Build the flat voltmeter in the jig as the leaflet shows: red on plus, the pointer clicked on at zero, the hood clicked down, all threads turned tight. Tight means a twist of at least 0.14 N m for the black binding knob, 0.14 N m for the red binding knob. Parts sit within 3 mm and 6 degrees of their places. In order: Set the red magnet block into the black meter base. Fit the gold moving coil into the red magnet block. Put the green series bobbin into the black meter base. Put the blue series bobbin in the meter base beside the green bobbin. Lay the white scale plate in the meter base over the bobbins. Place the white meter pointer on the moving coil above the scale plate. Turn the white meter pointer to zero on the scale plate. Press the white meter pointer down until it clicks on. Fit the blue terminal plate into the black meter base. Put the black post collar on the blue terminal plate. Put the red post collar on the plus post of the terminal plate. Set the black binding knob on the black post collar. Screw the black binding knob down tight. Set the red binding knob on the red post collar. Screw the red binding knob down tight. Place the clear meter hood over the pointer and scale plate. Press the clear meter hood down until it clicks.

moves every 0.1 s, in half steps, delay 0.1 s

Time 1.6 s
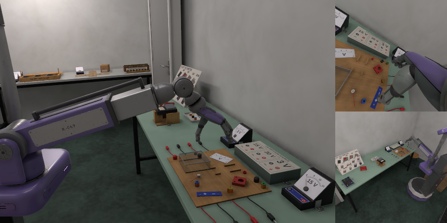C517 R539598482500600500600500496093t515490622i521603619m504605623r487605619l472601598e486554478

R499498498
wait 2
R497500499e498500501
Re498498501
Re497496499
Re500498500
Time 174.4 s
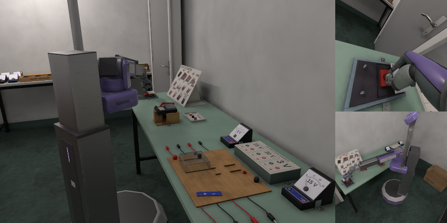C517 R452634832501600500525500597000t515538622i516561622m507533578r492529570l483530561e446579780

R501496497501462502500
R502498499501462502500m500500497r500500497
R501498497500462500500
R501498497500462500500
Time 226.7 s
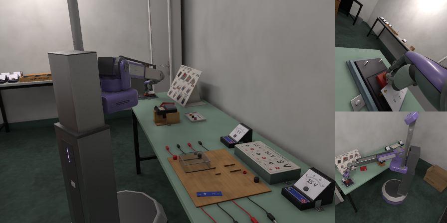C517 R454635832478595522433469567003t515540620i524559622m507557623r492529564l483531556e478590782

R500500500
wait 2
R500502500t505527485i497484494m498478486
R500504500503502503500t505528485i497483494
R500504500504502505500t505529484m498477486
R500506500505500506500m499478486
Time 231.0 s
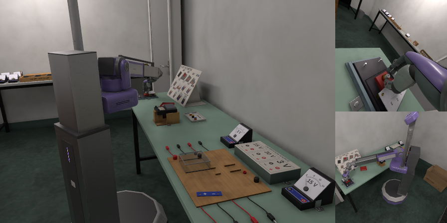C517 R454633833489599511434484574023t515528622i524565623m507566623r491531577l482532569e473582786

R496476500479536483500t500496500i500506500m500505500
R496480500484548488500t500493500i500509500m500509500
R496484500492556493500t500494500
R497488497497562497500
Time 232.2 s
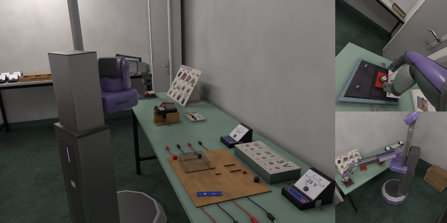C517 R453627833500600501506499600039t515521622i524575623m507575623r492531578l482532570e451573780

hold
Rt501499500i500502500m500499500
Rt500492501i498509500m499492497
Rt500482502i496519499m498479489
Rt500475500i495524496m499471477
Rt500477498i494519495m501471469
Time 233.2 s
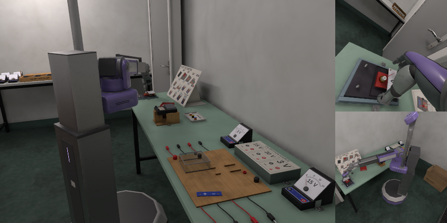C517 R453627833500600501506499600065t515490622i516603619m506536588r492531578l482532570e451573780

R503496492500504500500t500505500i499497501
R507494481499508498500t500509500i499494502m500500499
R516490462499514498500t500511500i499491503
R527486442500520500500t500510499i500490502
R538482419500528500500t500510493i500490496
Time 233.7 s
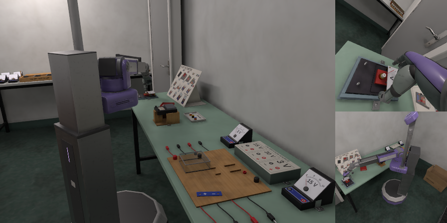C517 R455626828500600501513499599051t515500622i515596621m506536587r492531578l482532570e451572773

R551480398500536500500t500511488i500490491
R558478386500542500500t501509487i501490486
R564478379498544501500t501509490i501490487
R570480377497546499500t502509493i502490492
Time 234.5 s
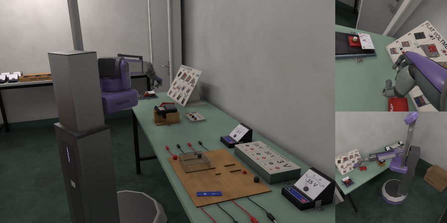C517 R481620783500600501565499576016t517523605i517573605m506536587r492531578l482532570e459566733

R589498390497540499500t500502499i500495499m500501500r500500499
R593500390497540499500t500496501i499503502m500501502r500500501
R595500394499538498500m500500501
R597500395499536498500
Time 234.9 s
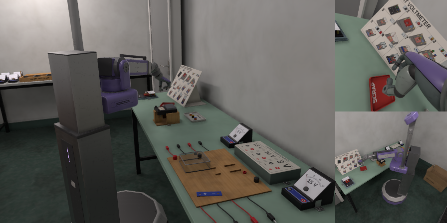C517 R499620761500600500584500554012t517526604i518568604m506537586r491531578l481533570e469566718

R598498397497534499500
R600498396498532501500
R598498397499530498500
R599500394499530498500
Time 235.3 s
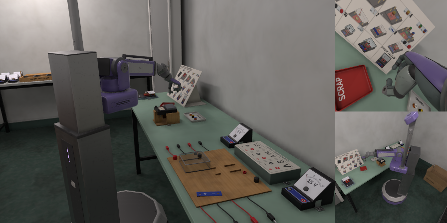C517 R519620740500600501594500533013t517525604i517570605m506537587r491531578l482533570e482566705

R597500395497528499500
R594498392497526499500
R592498387499526498500
R584500385499524498500
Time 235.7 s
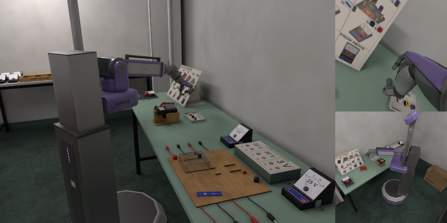C517 R539620718500600500599500515013t517525604i517570605m506537587r491531578l482533570e495566691

R579500383497520499500
R575498379497518499500
R571498374499518498500
R565498370499518498500
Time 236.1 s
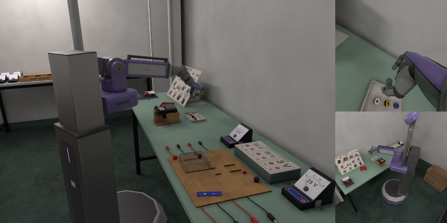C517 R554620695500600500600500501013t517525604i517570605m506537587r491531578l482533570e507566675

R557500367497518499500
R549500366497516499500
R542500365499514498500
R537498363499514498500
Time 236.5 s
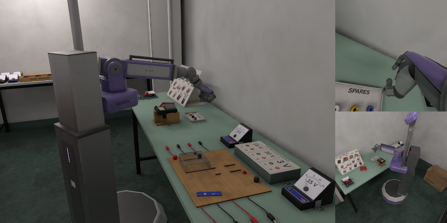C517 R566620668500600500599500489013t517525604i517570605m506537587r491531578l482533570e515566656

R530498362498516501500
R522498359498516501500
R515500357497514499500
R506500357497514499500
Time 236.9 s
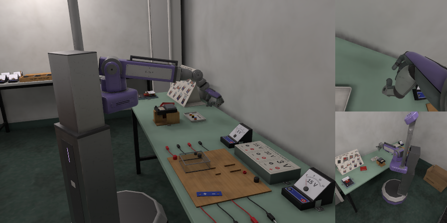C517 R571620639500600501598500478013t517525604i517570605m506537587r491531578l482533570e519566636

R501498359497516499500
R493498358498516501500
R487498359498518501500
R478500359498520501500
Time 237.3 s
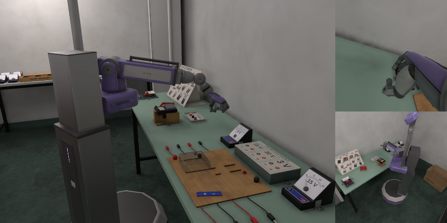C517 R571620610500600500595500468013t517525604i517570605m506537587r491531578l482533570e518566616

R471500362497520499500
R465502362497520499500
R458504363498522501500
R453508366498526501500
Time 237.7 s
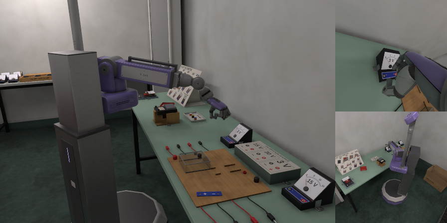C517 R564620582500600500589500455013t517525604i517570605m506537587r491531578l482533570e513566596

R450512369498528501500
R449514372498528501500
R447516368498530501500
R448516370498532501500
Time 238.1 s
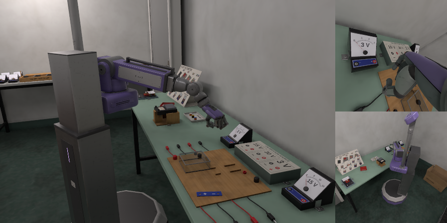C517 R554623555500600501579500439013t517525604i517570605m506537587r491531578l482533570e508568579

R447518368498534501500
R449518367498538501500
R454516367498538501500
R458516368496540502500
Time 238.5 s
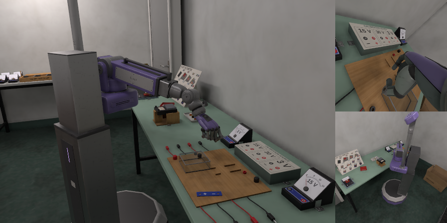C517 R544627528501600501562500421013t517525604i517570605m506537587r491531578l482533570e504572561

R460520367496542502500
R465522364498544501500
R471524362498544501500
R478526363498544501500
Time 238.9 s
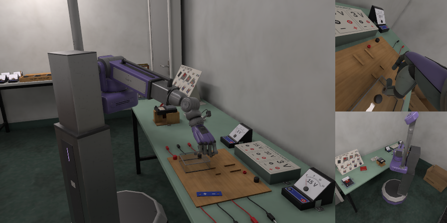C517 R536631501501600501536500407013t517525604i517570605m506537587r491531578l482533570e506576540

R483528369498542501500
R489528382498538501500
R493524400496532502500
R495520425496526502500
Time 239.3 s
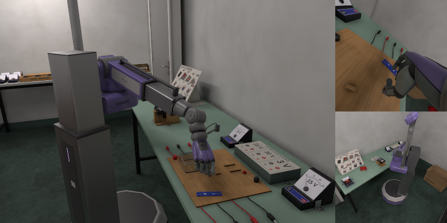C517 R533637476500600501509501400013t517525604i517570605m506537587r491531578l482533570e511581520

R497514449498518501500
R498506472
R500500489498504501500
hold
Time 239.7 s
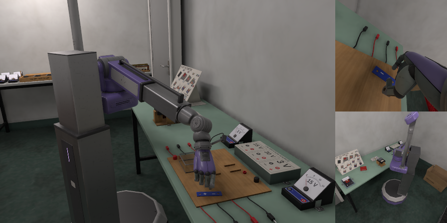C517 R532639466500600500498500400013t517525604i517570605m506537587r491531578l482533570e514583513

R501498502
hold
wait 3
R501498506
hold
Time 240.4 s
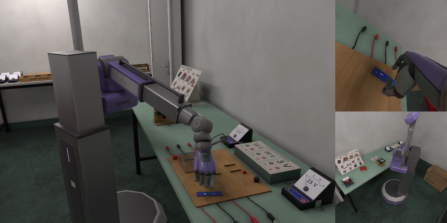C517 R532639466500600499498499400013t517525604i517570605m506537587r491531578l482533570e514584513

hold
hold
R499504503
R499510503502500499500
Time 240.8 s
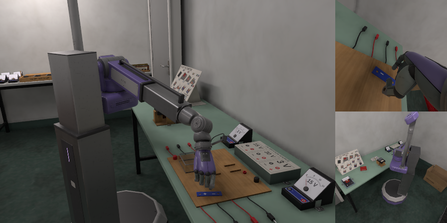C517 R532640466500600499498499400013t517525604i517570605m506537587r491531578l482533570e514584514

R501520502
R501528502
R501530502
R499526503
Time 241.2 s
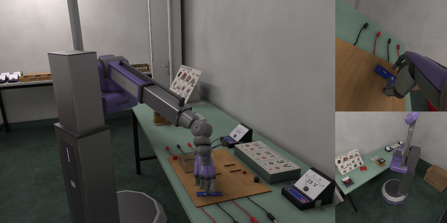C517 R532645466500600500498500400013t517525604i517570605m506537587r491531578l482533570e514589513

R499518503
R499508503
hold
Ri500501501
Rt500504500i500498501
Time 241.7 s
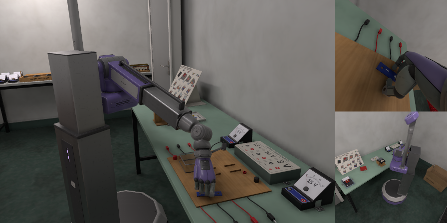C517 R532648466500600500498500400013t517525604i517570605m506537587r491531578l482533570e514591513

Rt500505500i500496501
Ri500496500
Rt500503500i500496500
R502502504i500496500
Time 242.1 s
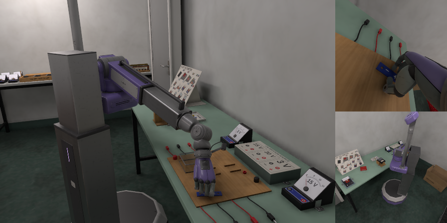C517 R532648466500600500498500400007t517530604i518566605m506536587r491531578l482533570e514591513

Rt500502500i500496500
Rt500497500i500496500
Ri500498500
Rt500502498i500498499m500500499r500500499l501500500
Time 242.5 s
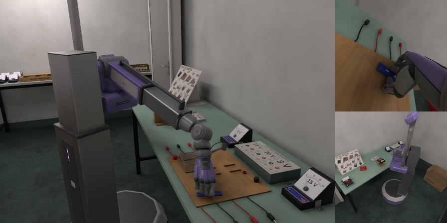C517 R532648466500600500498500400007t517528604i518563604m506536587r491531578l482533570e514591513

Rt501507497i501496498m500498496r500499496l501499497
Ri501495498l502499496
Rm500498496r500499496
Rm500498496r500499496l502500496
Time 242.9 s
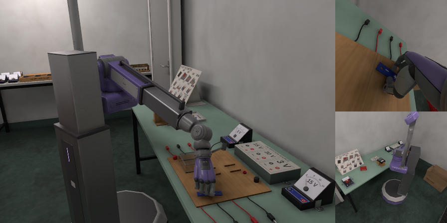C517 R532648466500600500498500400005t518530604i518564604m506535583r492530575l483532566e514591513

R499498503m500498496r500499496l501499496
R499494503m500499496r500499496l501499496
R499488503m500499496r500499496l501499496
R501480502t499505498m500499496r500499496l501500496
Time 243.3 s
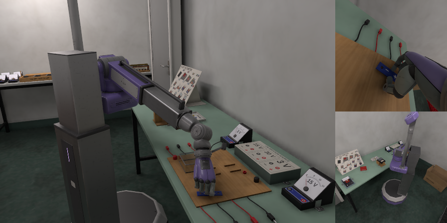C517 R532647466500600500498500400003t518530604i518564605m507533578r492529571l483531561e514590513

R501470502m500499496r500499496
R501468502m500499496r500499496l500500498
R499472503
R499482503i501493496m500500497r500500497l500500499
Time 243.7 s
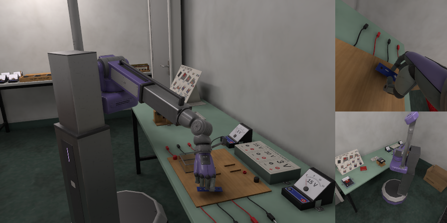C517 R532641466500600500498500400003t517530604i518564605m507532573r492528567l483530558e514585514

hold
R500496500
Ri501494497m500501498r500501498
hold
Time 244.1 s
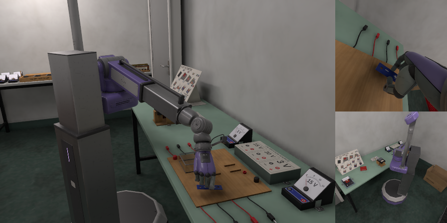C517 R532641466500600500498500400003t517530605i518564605m507532570r492528565l483531557e514584513

hold
R500494515500498500500
R502490530500496500500
R504482553498490501500
R507478574498486501500
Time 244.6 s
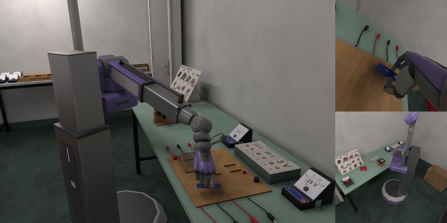C517 R532639470500600500500500400003t517530605i518564605m507533570r492529565l483531557e513583519

R510472601500482500500
R516468618502480499500
R519464630502476499500
R523466634500476500500
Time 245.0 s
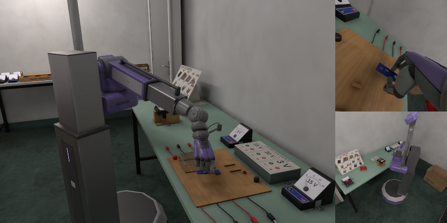C517 R535634491500600500513500401003t517530605i518564605m507533570r492529565l483531557e510577539

R527470639500476500500
R532472639502476499500
R534474634502476499500
R538476634502476499500
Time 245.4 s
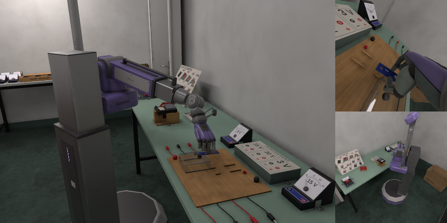C517 R540628519500600499530499404003t517530605i518564605m507533570r492529565l483531557e509572563

R540478633502478499500
R545478633503480501500
R545478633503482501500
R547480634502482499500
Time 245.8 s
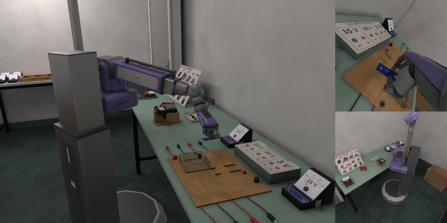C517 R549623546500600499544499410003t517530605i518564605m507533570r492529565l483531557e512568584

R547482634502484499500
R547484634502486499500
R543486634502488499500
R536488635502488499500
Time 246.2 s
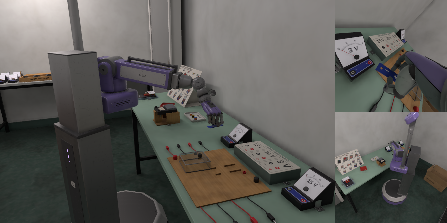C517 R558620573500600499553499415003t517530605i518564605m507533570r492529565l483531557e517565605

R532494639503490501500
R525498640503492501500
R517500641502492499500
R508500641502492499500
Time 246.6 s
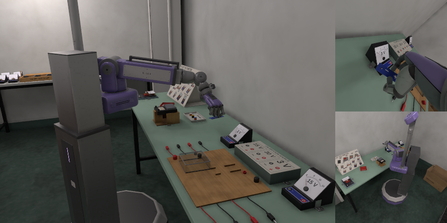C517 R564618602500600499558499419003t517530605i518564605m507533570r492529565l483531557e520565626

R498500641503492501500
R493500641503492501500
R484500641503492501500i501493496r500500498
R477500640503492501500
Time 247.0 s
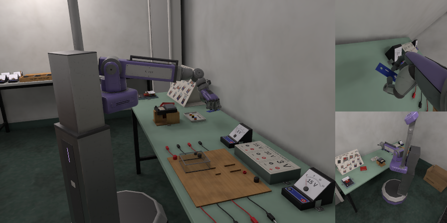C517 R563618630500600499563499422003t517530605i518564605m507533570r492529565l483531557e517564648

R468500639503492501500
R462500635503492501500
R454500632503492501500
R447500631503490501500
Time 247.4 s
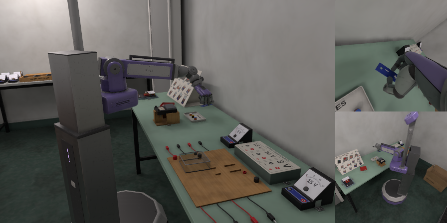C517 R556618659500600499567499426003t518530605i518564604m507533570r492529564l483531556e510564670

R441500627503490501500
R433502624501490502500
R427502620501488502500
R421500617503486501500
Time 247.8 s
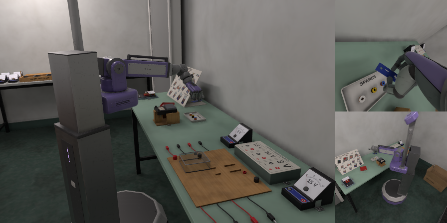C517 R543618684501600499572499431003t517530605i518564604m507533570r492529564l483531556e498565689

R415500613503484501500
R411500610501484502500
R408500607501484502500
R404500604501482502500
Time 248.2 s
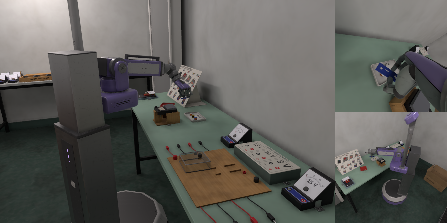C517 R525618707501600499579498439003t517530605i518564604m507533570r492529564l483531556e483565704

R402500603503480503500
R402500603503480503500
R403500601501480502500
R404500602501480502500
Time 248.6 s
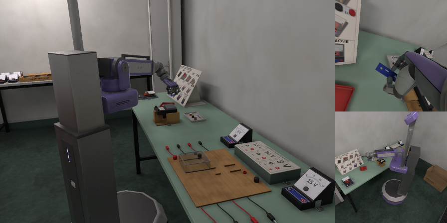C517 R505618728501600500587499450003t517530605i518564604m507533570r492529564l483531556e465565719

R406500604501480502500
R407500605501480502500
R410500606502478504500
R411498610502478504500
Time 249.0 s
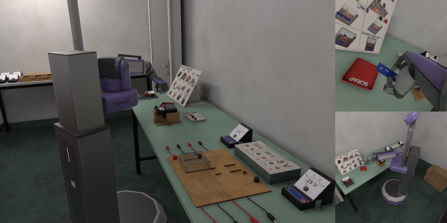C517 R486619750501600499593498463003t517530605i518564604m507533570r492529564l483531556e450565735

R413496614501476502500t499505497i501494498
R417496614503476501500
R419498617503474501500
R423500618501474502500i501493496
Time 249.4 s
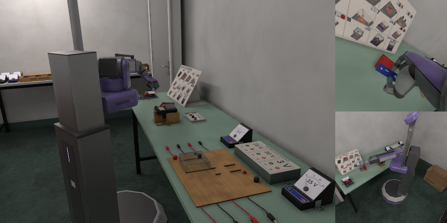C517 R468618773501600500598499479003t517530605i518564605m507533570r492529564l483531556e435565752

R426512619501474502500
R431524619501474502500
R434538617503474501500
R438548616503474501500
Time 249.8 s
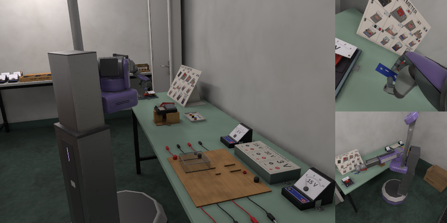C517 R453621797501600499600499498003t517530605i518564605m507533570r492529564l483531556e423569771

R443554611503474501500
R447554607501474502500
R458550591501478502500
R466540575503482501500
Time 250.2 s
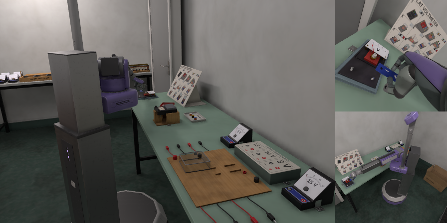C517 R441633819501600499599499515003t517530605i518564605m507533570r492529564l483531556e415579788

R477528552503488501500
R486518533503492501500
R494508516
hold
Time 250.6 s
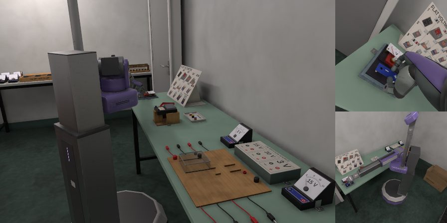C517 R437638829500600500597500523003t517530605i518564605m507533570r492529564l483531556e412583794

hold
hold
R499498498
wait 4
R501496497
R502496495
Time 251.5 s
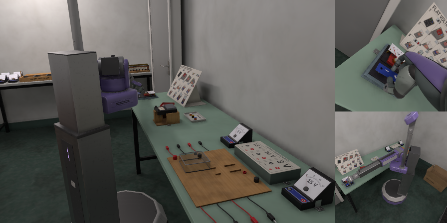C517 R436638829500600500597500523003t517530605i518564605m507533570r492529564l483531556e412583794

hold
R500498496
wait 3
R499498498502500499500
R499500498505502498500
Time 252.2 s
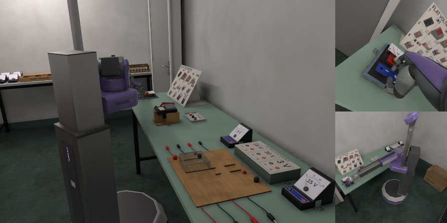C517 R436638829500600500597500523003t517530605i518564605m507533570r492529564l483531556e412583793

R501502497507502497500
R501502497510502498500
R499502498510500498500
R499504498507500497500
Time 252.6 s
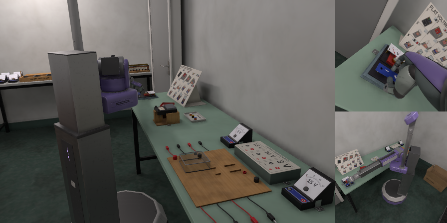C517 R436639829502600506598497522003t517530605i518564605m507533570r492529564l483531556e411585791

R499506498
R501506497
R501504497
R502502499
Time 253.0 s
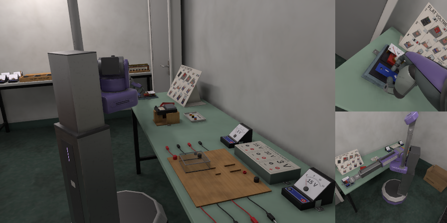C517 R436641829503600508597495522003t517530605i518564605m507533570r492529564l483531556e411587790

hold
hold
hold
R499502498
R499506498
